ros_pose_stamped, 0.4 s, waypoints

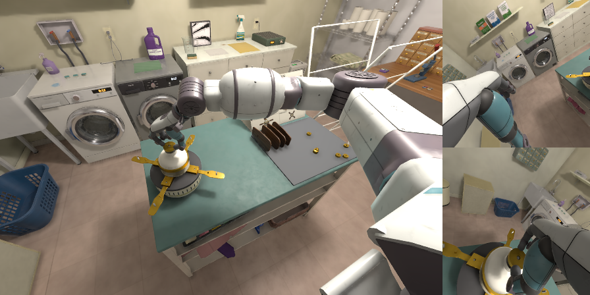R 645 -46 217, -1 -1 -100, 68 73 -1, 22, tips 24 29 133, 25 88 134, 9 55 79. L 454 477 558, 0 0 -100, -100 0 0, 119, tips 21 14 152, 30 -130 154, 6 -130 154. Base. Head -25 46. Camera 151 -34 685, 63 -29 -72, -42 -91 0
right_pose: {position: {x: 0.6452, y: -0.0459, z: 0.2170}, orientation: {x: -0.367, y: -0.930, z: 0.004, w: 0.002}}
right_gripper: {position: 0.0222}
right_thumb: {thumb_x: 0.0239, thumb_y: 0.0287, thumb_z: 0.1334}
right_index: {index_x: 0.0251, index_y: 0.0876, index_z: 0.1340}
right_middle: {middle_x: 0.0085, middle_y: 0.0550, middle_z: 0.0788}
left_pose: {position: {x: 0.4544, y: 0.4770, z: 0.5578}, orientation: {x: -0.707, y: 0.707, z: -0.001, w: 0.001}}
left_gripper: {position: 0.1190}
left_thumb: {thumb_x: 0.0214, thumb_y: 0.0135, thumb_z: 0.1519}
left_index: {index_x: 0.0299, index_y: -0.1296, index_z: 0.1536}
left_middle: {middle_x: 0.0058, middle_y: -0.1301, middle_z: 0.1545}
base: {forward: 0.0000, left: 0.0000, turn_left: 0.000}
head: {pan: -0.437, tilt: 0.804}

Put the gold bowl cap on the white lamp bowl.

right_pose: {position: {x: 0.6452, y: -0.0457, z: 0.2081}, orientation: {x: -0.367, y: -0.930, z: 0.004, w: 0.002}}
right_gripper: {position: 0.0069}
right_thumb: {thumb_x: 0.0248, thumb_y: 0.0384, thumb_z: 0.1302}
right_index: {index_x: 0.0261, index_y: 0.0782, index_z: 0.1316}
right_middle: {middle_x: 0.0085, middle_y: 0.0550, middle_z: 0.0787}
left_pose: {position: {x: 0.4543, y: 0.4770, z: 0.5579}, orientation: {x: -0.707, y: 0.707, z: -0.001, w: 0.001}}
base: {forward: 0.0000, left: -0.0001, turn_left: 0.000}
head: {pan: -0.436, tilt: 0.804}
